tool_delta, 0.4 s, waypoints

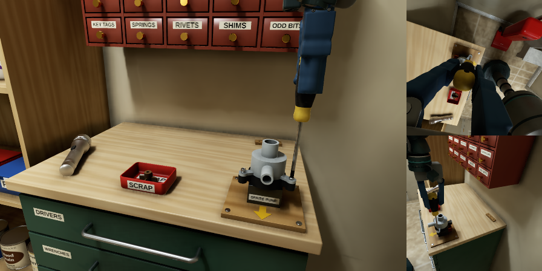R 156 49 366, 6 100 0, -24 1 -97, 31. Camera 284, 1 34 94, 100 -3 0

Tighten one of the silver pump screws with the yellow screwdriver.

R490499503497501552469
